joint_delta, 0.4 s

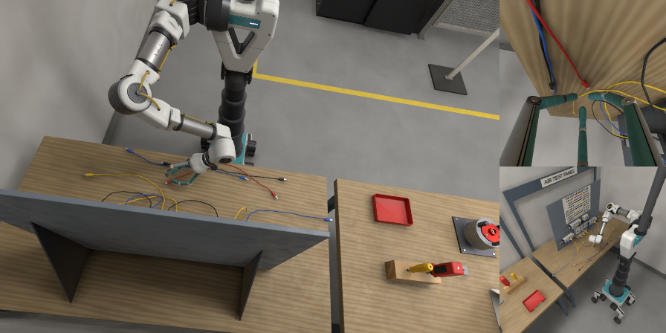R joints 85 16 -132 113 69 -100 121, 449 -208 857, 14 -71 -69, 94 -12 32, 24, tips 0 -18 199, 16 10 199, -16 9 199. Torso joints 452. Base. Camera 911 23 1964, -45 7 -89, -10 99 13

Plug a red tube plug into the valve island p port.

R503506430546385531467485t500505500i494496499m505497499 T501 B500500500
